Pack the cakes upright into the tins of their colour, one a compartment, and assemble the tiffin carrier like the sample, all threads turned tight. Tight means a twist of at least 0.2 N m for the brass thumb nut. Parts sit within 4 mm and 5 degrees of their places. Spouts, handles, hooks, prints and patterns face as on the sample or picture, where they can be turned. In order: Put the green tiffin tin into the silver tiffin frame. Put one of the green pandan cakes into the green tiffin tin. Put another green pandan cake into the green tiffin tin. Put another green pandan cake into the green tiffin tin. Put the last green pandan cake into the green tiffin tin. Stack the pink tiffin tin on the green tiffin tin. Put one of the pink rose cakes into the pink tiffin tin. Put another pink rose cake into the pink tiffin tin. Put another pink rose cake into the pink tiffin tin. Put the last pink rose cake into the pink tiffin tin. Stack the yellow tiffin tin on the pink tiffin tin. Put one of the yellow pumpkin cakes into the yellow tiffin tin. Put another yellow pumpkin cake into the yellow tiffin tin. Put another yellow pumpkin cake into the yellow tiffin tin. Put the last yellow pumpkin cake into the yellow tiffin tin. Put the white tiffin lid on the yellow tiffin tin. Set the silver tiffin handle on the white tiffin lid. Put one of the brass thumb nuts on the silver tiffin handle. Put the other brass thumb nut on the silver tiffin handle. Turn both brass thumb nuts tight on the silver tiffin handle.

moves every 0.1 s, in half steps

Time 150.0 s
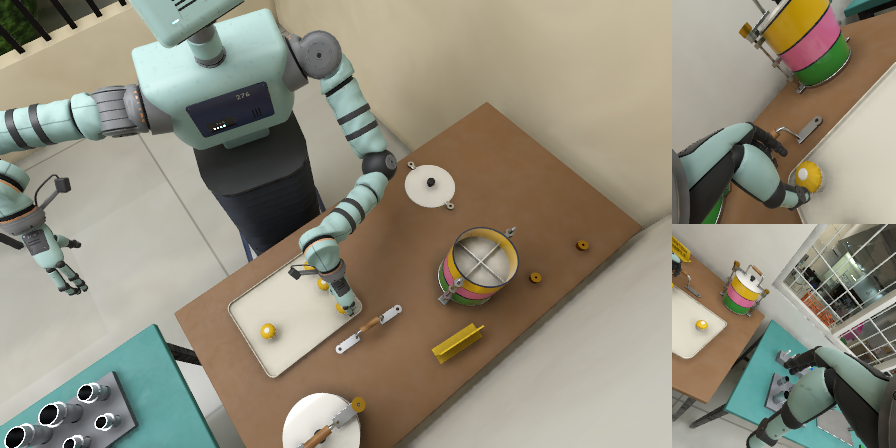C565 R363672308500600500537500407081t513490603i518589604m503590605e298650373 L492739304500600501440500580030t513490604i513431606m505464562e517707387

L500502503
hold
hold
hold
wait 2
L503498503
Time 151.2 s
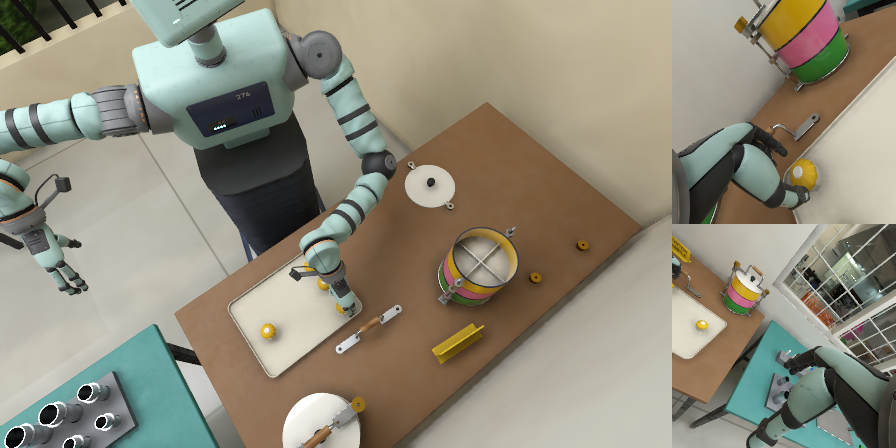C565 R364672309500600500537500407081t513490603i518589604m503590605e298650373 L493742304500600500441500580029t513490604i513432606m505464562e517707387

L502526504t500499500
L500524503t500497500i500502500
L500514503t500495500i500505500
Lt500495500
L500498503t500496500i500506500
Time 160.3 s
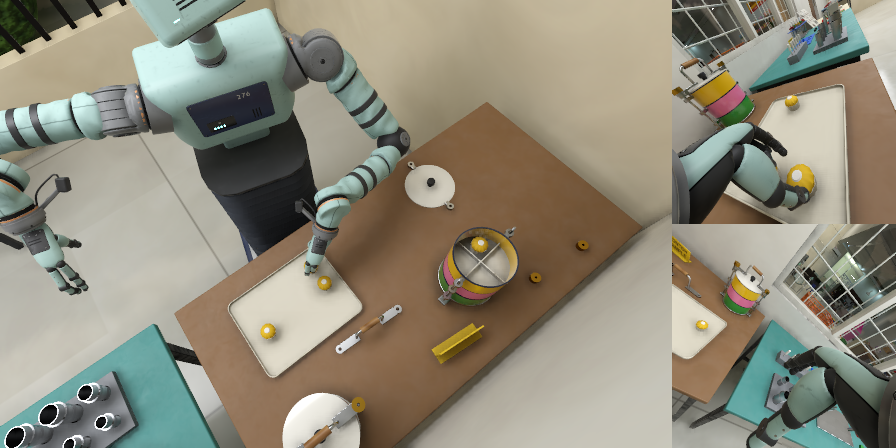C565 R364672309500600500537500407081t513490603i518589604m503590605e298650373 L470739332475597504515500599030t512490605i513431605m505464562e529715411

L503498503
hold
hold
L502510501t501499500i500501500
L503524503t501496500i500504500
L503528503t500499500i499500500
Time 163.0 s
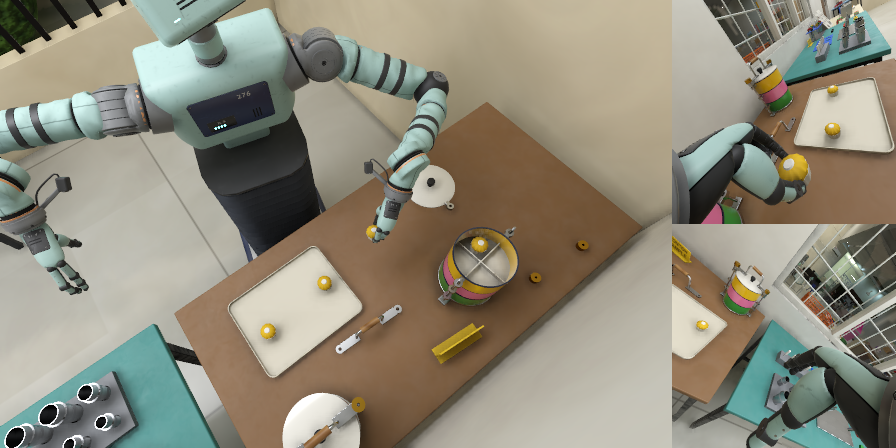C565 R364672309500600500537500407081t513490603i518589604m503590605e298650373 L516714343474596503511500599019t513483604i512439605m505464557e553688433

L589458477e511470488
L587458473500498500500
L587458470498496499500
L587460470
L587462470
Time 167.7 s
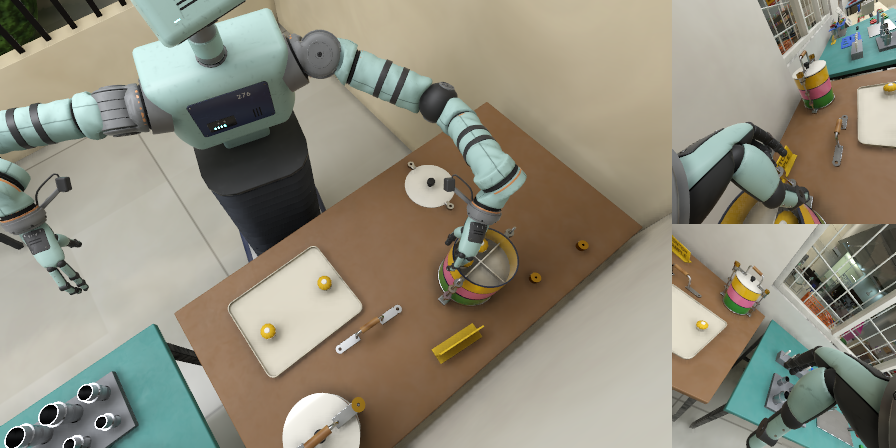C565 R364672309500600500537500407081t513490603i518589604m503590605e298650373 L550699320471596502508500600030t512490604i513431605m505464562e552678410

L402530473500502506500
L403532474500502506500e477538475
L403532474499502507500
L403534474499502507500
L403532474499502507500
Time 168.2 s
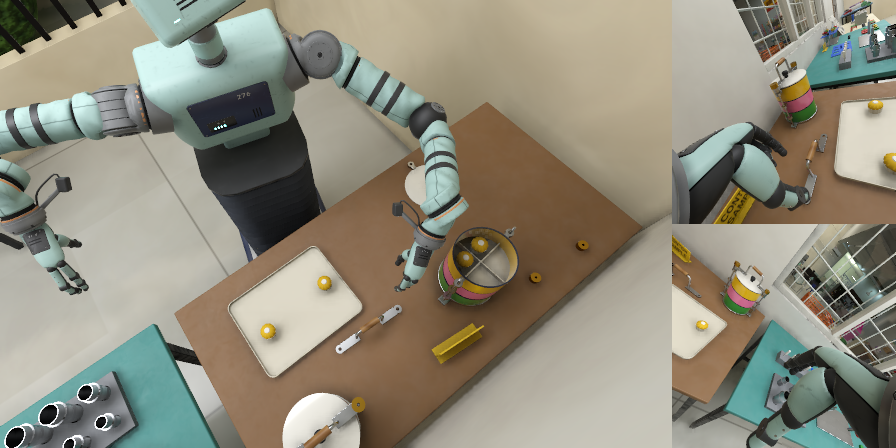C565 R364672309500600500537500407081t513490603i518589604m503590605e298650373 L522708312466594504509500600030t512490604i513431605m505464562e546687404

L405532472499502507500
L405532472500502506500
L405532472500502506500
L403532474499502507500
L403532474499502507500
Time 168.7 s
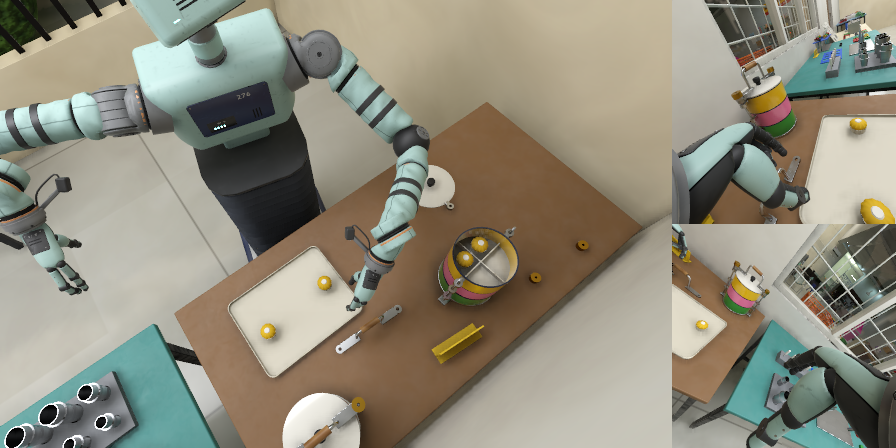C565 R364672309500600500537500407081t513490603i518589604m503590605e298650373 L495718303460592505511500599030t512490604i513431605m505464562e536695393

L406532474500502506500
L406532474500502506500
L406532474499500507500
L405532475499500507500
L403532474500502506500
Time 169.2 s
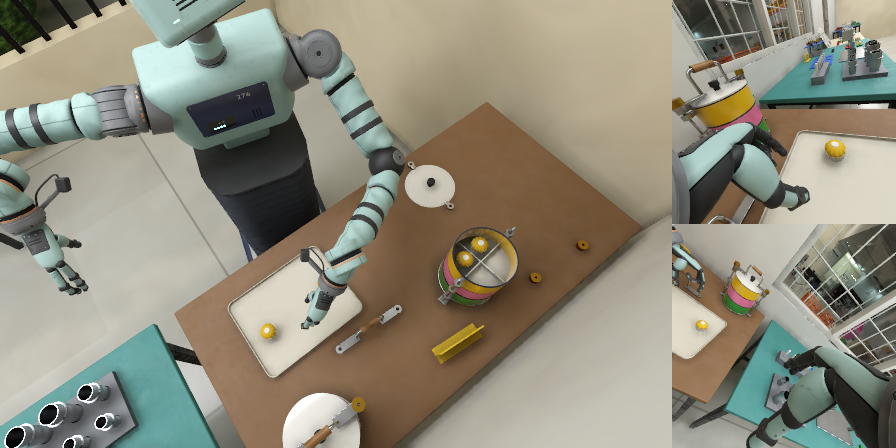C565 R364672308500600500537500407081t513490603i518589604m503590605e298650373 L468728295455589506513500599030t512490604i513431605m505464562e520701383

L406532474500502506500
L409530474498502506500
L421532478499500504500
L450530488
L480524496499500502500
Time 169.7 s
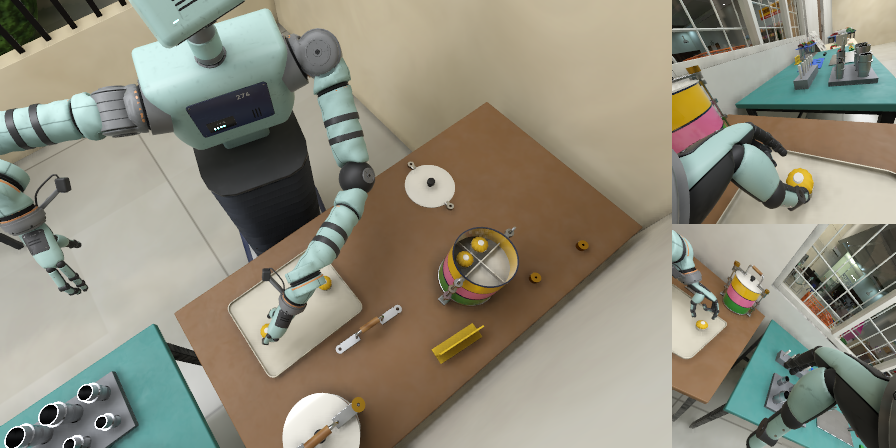C565 R363672308500600500537500407081t513490603i518589604m503590605e298650373 L445738289451587508514499599030t512490604i513431605m505464562e502702375

L496512502
hold
hold
L502496501
hold
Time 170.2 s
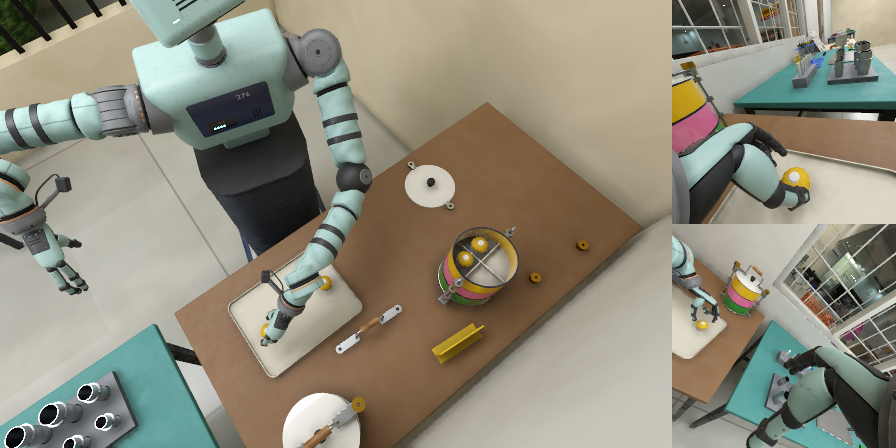C565 R364672309500600500537500407081t513490603i518589604m503590605e298650373 L444740288451587507515500599030t512490604i513431605m505464562e501703375

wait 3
L503496503
hold
hold
L502510504t500499500i500501500
L505524504t500496500i500504500
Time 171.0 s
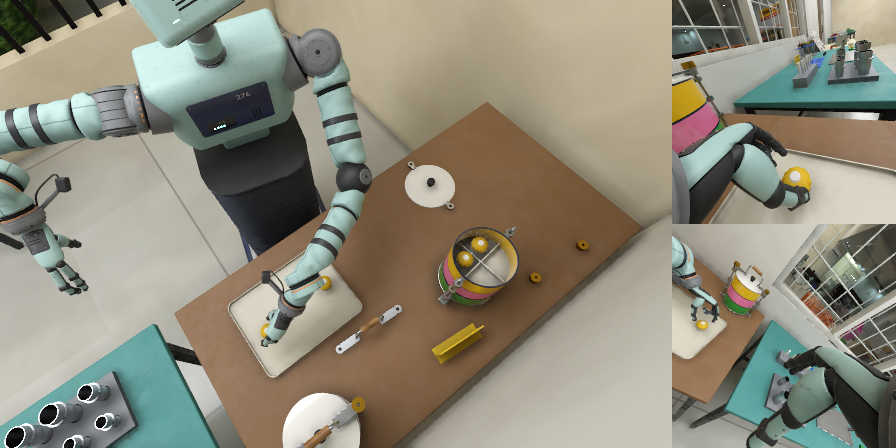C565 R364672309500600500537500407081t513490603i518589604m503590605e298650373 L444741288451587507515500599030t512490604i513431605m505464562e501703375

L503526503t501494500i501506500m500500498
L500524503t500497500i500502500m500499500
L500514503t500496500i500505500m500500501
L502504504t500496500
Li500505500
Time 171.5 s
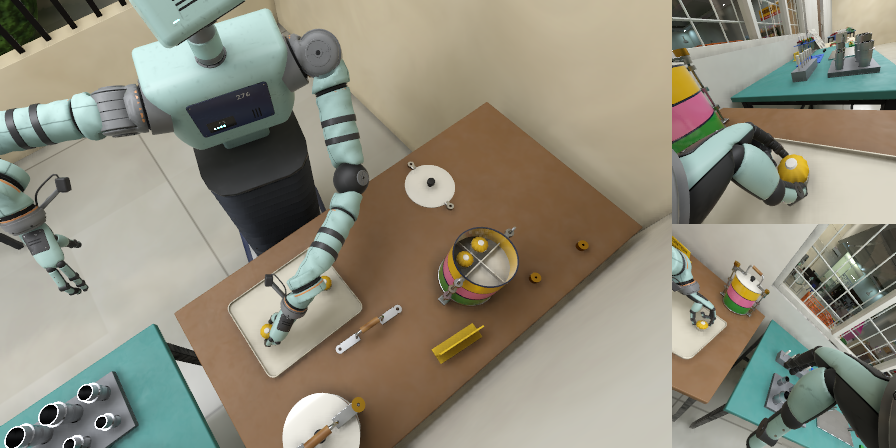C565 R364672308500600500537500407081t513490603i518589604m503590605e298650373 L445747288451587507515500599022t513485605i513437605m505464562e499705376

Lt500498500i500503500
Lt500496499i500505499m500500498
Lm500500497
L502494501t500494499i500506499
L507482504500498500500m500500497
L519466506500492500500m500500497
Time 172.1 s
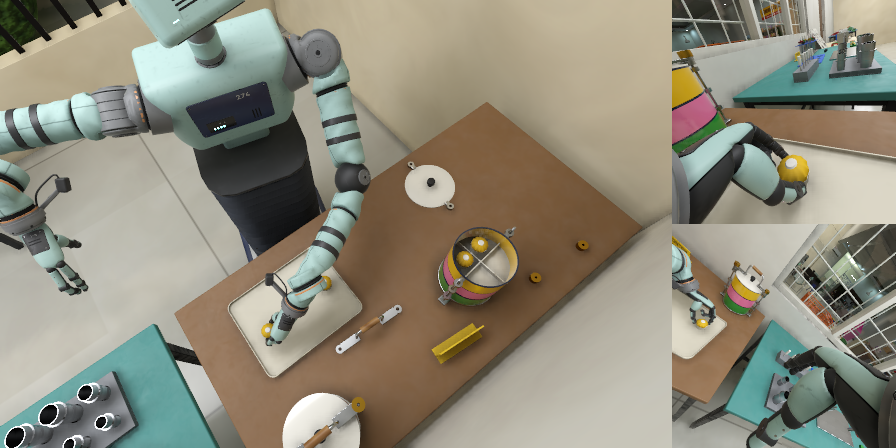C565 R364672308500600500537500407081t513490603i518589604m503590605e298650373 L446744289451587507513500599020t513484604i512438605m505464559e500705376

L546456514500482500500
L577450522500472500500
L591446524499468502500m500499498
L594444523499466502500
L592444522500466500500
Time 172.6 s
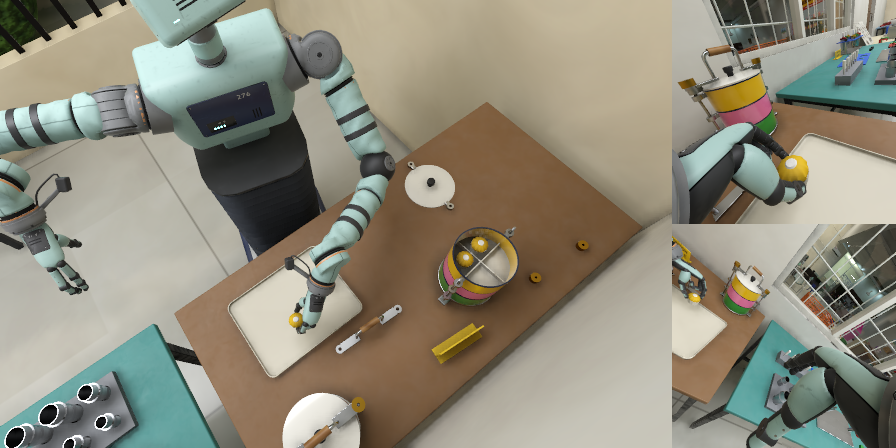C565 R364672309500600500537500407081t513490603i518589604m503590605e298650373 L468731293451587492485501599020t513483604i512439605m505463556e516706385

L592446522500466500500e543500533
L592444522502466501500
L594446523502464501500
L594446523500464500500
L594446523501466498500
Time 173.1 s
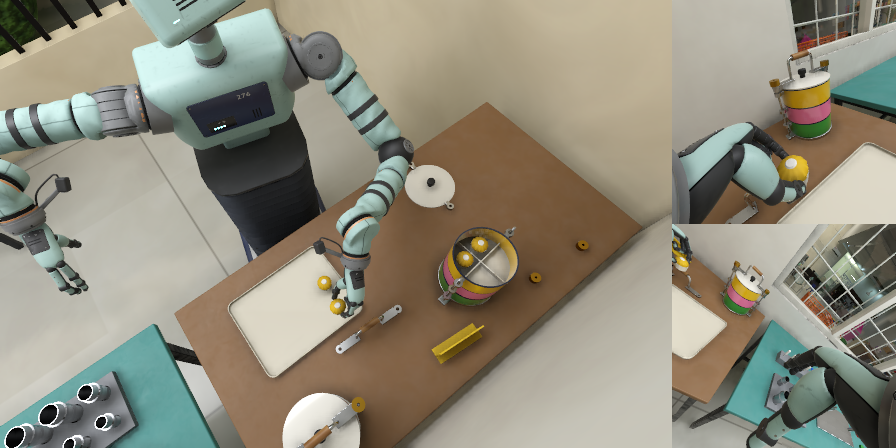C565 R364672309500600500537500407081t513490603i518589604m503590605e298650373 L494716299456586476453500588020t513483604i512439605m505463556e529704394

L591444524501466498500
L592444522500466500500
L592444522500466500500t500495499i501505499
L592446522500464500500
L594448523500464500500
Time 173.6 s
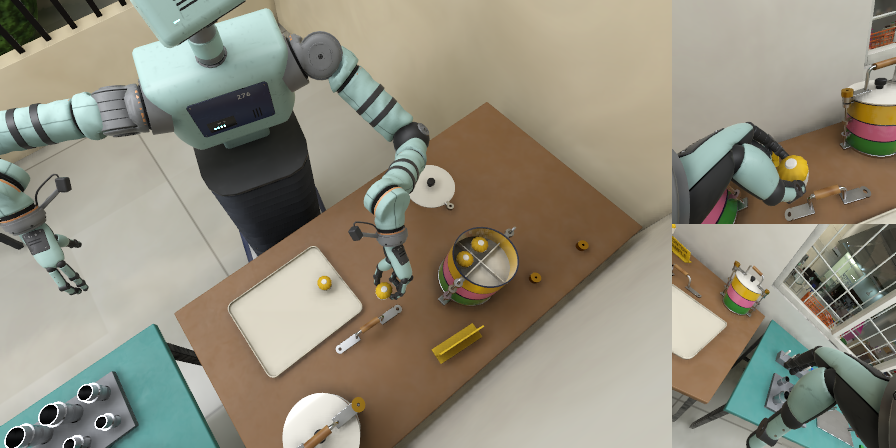C565 R364672309500600500537500407081t513490603i518589604m503590605e298650373 L520702304466586463426500567019t512483604i513440605m505463556e538698400

L595450522500464500500
L597458523501464498500
L598466525501464498500
L601476524500464500500
L602482523500464500500
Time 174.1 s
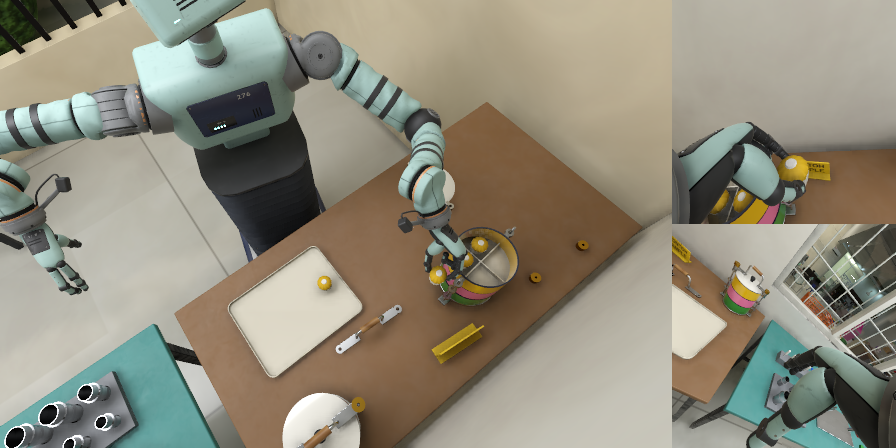C565 R364672309500600500537500407081t513490603i518589604m503590605e298650373 L548693310480586454408499538019t512483604i513440605m505463556e544691404

L604490524500464500500
L601498524498466499500
L597514523500468497500
L586536520501470498500
L558564513500480500500
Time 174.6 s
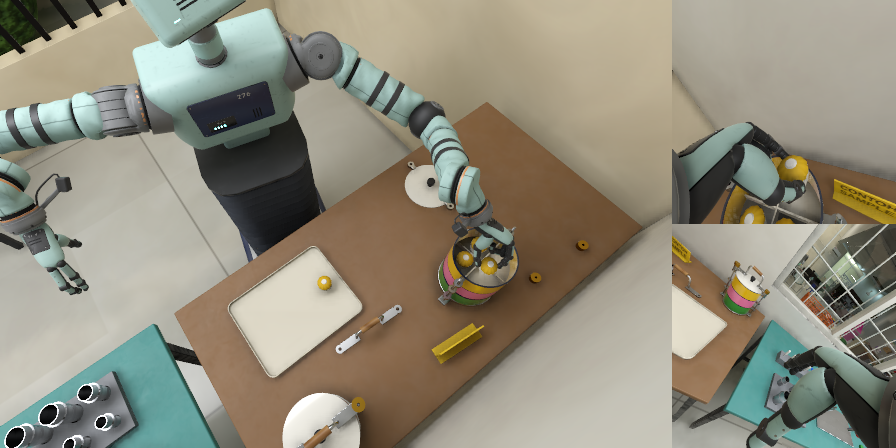C565 R364672309500600500537500407081t513490603i518589604m503590605e298650373 L574698315495587450400499509019t512483604i513440605m505463556e547689408

L526584507498490499500
L507572504e494524513
L499546502
L497520503
L497504503
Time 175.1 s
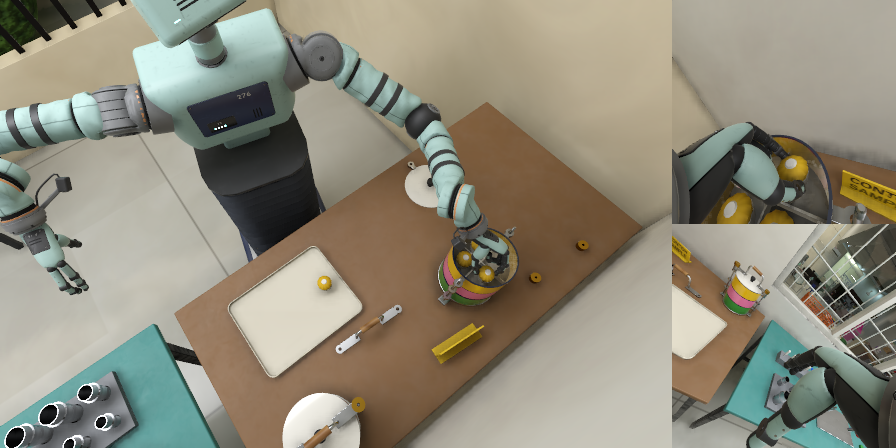C565 R364672309500600500537500407081t513490603i518589604m503590605e298650373 L576712316497586450400500507019t512483604i513440605m505463556e546695411

hold
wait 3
L497496500
hold
hold
hold
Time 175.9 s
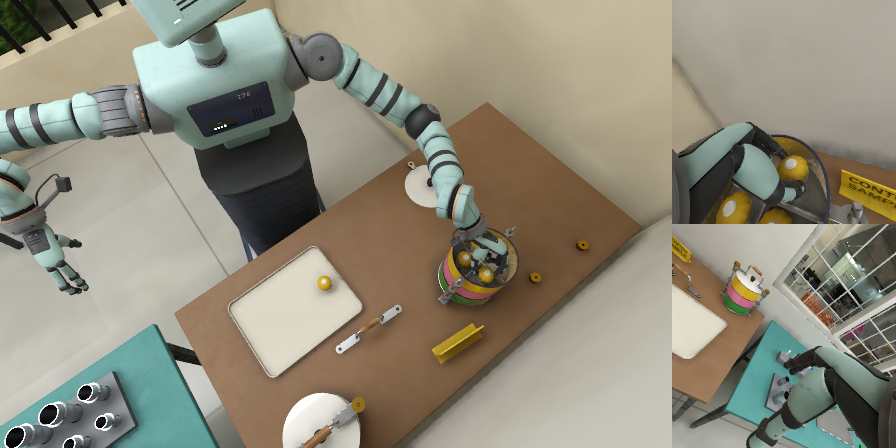C565 R364672309500600500537500407081t513490603i518589604m503590605e298650373 L576712315497586450400500507019t512483604i513440605m505463556e546695411

L500506503
L500516503
L499518502
L499514502t500496500i501503500
L500506503t500499500i500501500
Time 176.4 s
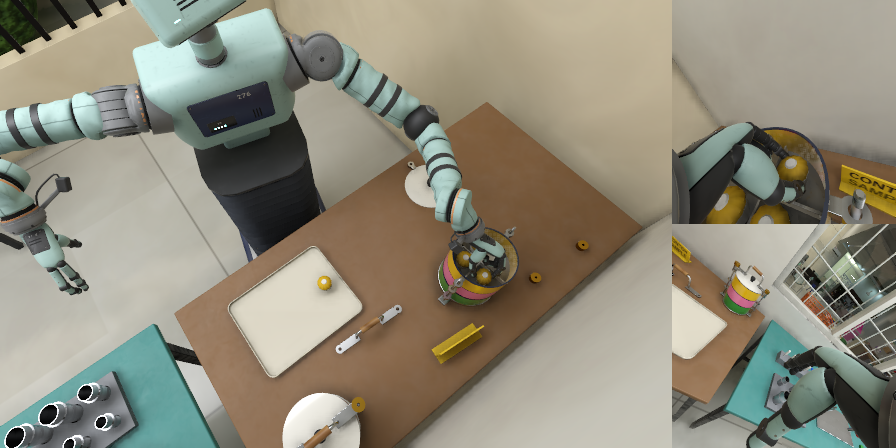C565 R364672309500600500537500407081t513490603i518589604m503590605e298650373 L576717315497586450400500507019t512483604i513439605m505463556e545696412

Lt500501500i500499500
Lt500502500i500499500
Lt500502500i500498500
Lt500503500i500498500
Lt500504500i500496500
hold
Li500497500m500500503
L499492502m500500504
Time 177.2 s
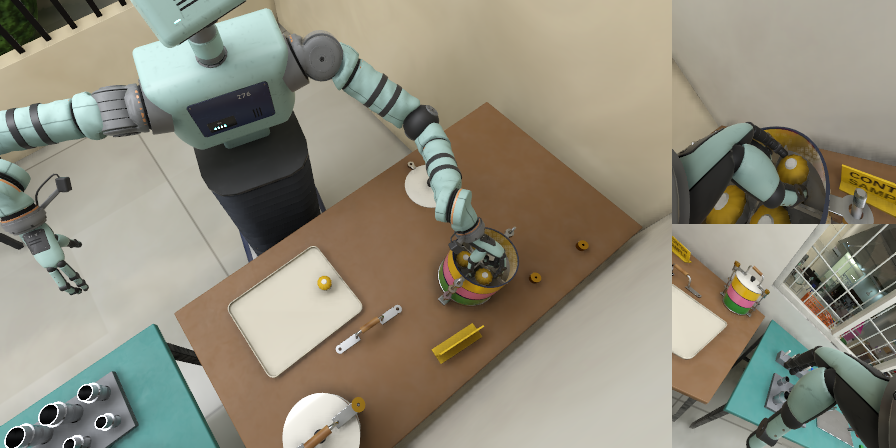C565 R364672309500600500537500407081t513490603i518589604m503590605e298650373 L576717315497586450400500507027t512488604i513434605m505463556e545696412

L497478503m500500505
L493460502503504500500i500499500m500501504
L476434503504512498500
L458418503507520498500t501502500i500498500
L441428504510528498500m500500501e511472491
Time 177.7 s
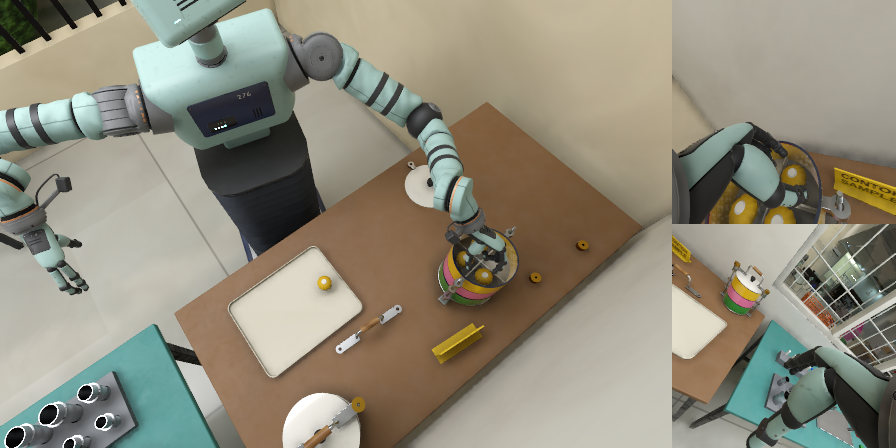C565 R364672309500600500537500407081t513490603i518589604m503590605e298650373 L570704316493588453401501516028t512489604i513432605m505464562e546692410

L429444505510534498500e510476495
L424460505511536496500
L425470504510536495500
L425482504510536495500
L425496504510536495500
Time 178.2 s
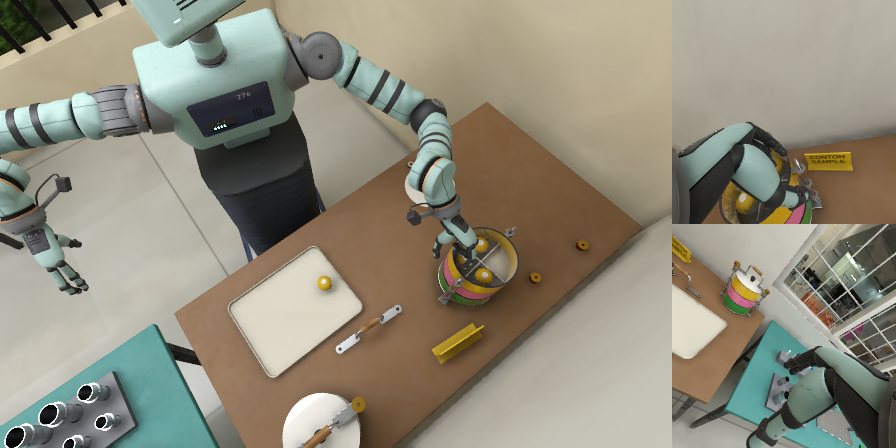C565 R364672309500600500537500407081t513490603i518589604m503590605e298650373 L550694317484593466412502547030t513490604i513431605m505464562e548688409

L427510505508536494500
L427522505507536492500
L428534503507536492500
L429542505505536491500
L429544505506536490500
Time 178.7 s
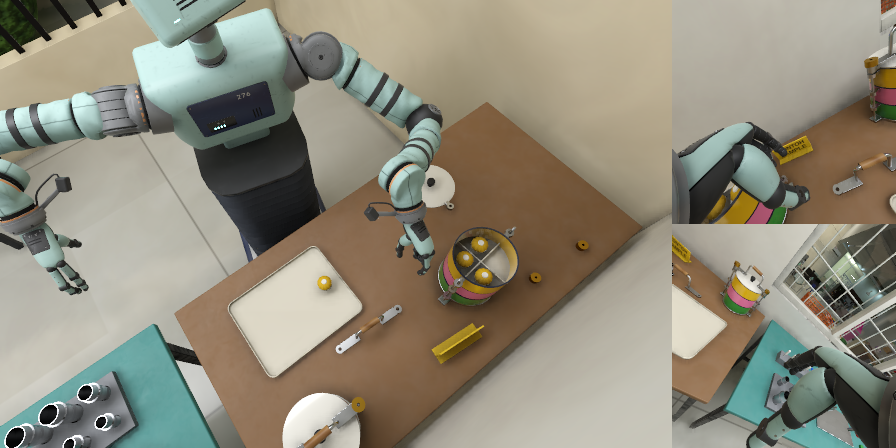C565 R364672309500600500537500407081t513490603i518589604m503590605e298650373 L529702318482596478433505574030t513490604i513431605m505464562e546693409

L429546505506536490500
L429546505505536491500
L429544505505536491500
L429544505505534491500
L429546505504534490500
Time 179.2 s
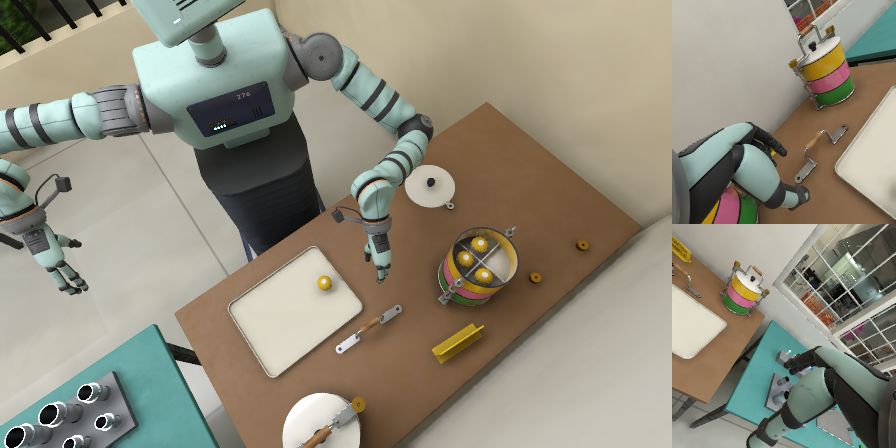C565 R364672309500600500537500407081t513490603i518589604m503590605e298650373 L509715319487599489463505593030t513490604i513431605m505464562e541699407

L429546505504536490500
L429546505506536490500
L429546505506536490500
L429546505505534491500
L431546506505534491500
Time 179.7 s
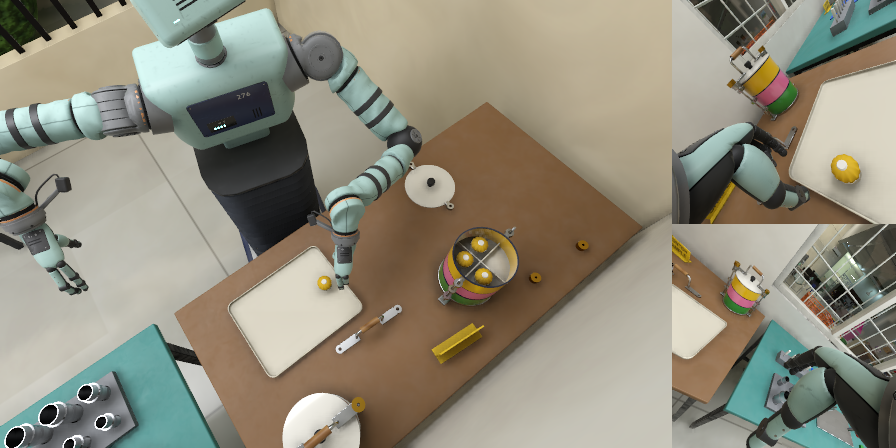C565 R364672309500600500537500407081t513490603i518589604m503590605e298650373 L490730320495600497497503600030t513490604i513431605m505464562e534705402

L437544506504532490500
L458538503502522494500
L480530504501510498500
L495514503500504500500
L500502503
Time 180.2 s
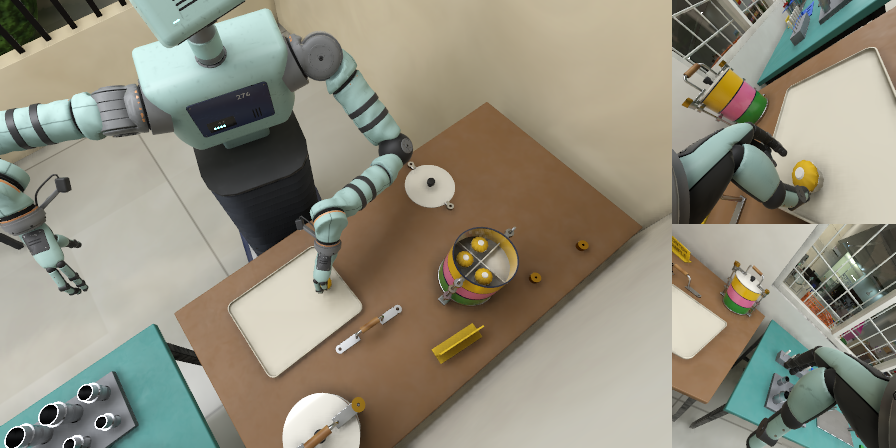C565 R364672309500600500537500407081t513490603i518589604m503590605e298650373 L480739320500600500515500599030t513490604i513431605m505464562e529709400

hold
hold
hold
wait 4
L503510503t500499500i500501500
L503524503
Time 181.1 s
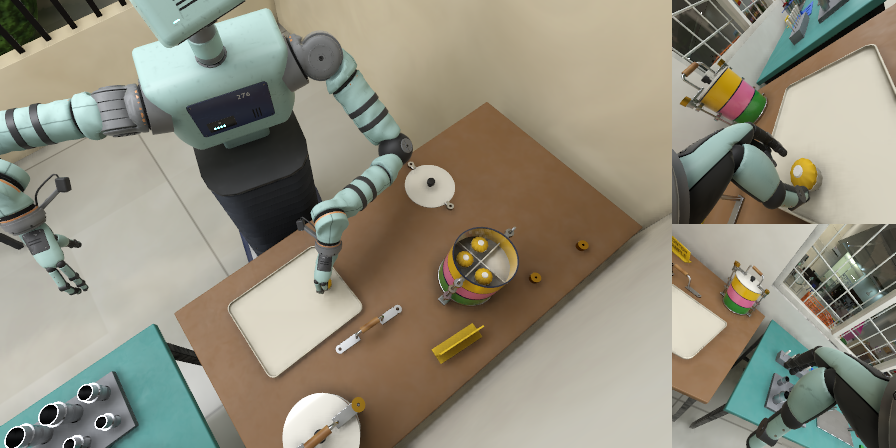C565 R364672309500600500537500407081t513490603i518589604m503590605e298650373 L480741320500600500515500599029t513490604i513432605m505464562e529709401

L503528503
L503524503t500497500i500503500
L500514503t500495500i500505500
L500504503
Lt500496500i500505500
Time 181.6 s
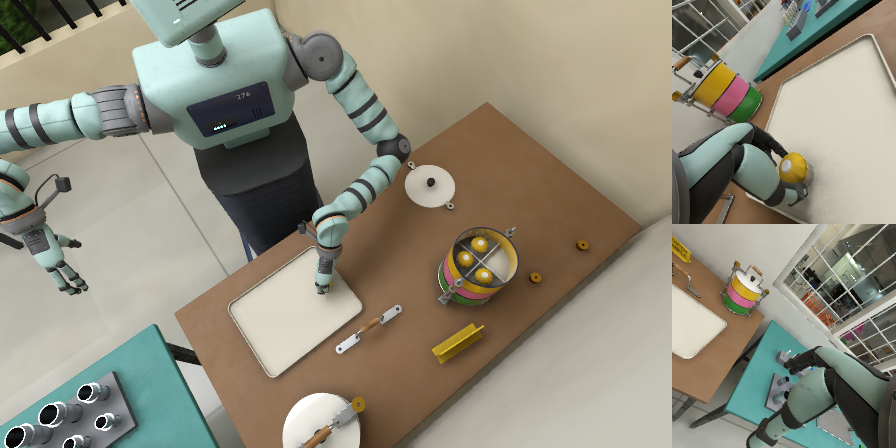C565 R364672309500600500537500407081t513490603i518589604m503590605e298650373 L480746320500600500515500599023t513486604i513436605m505464562e528711403

L502498501t500496500i500505500
Lt500498500i500502500
Lt500495499i501504499m500500498
L503494503m500500497
L506482502t500494499i501505499
L516466503m500500497
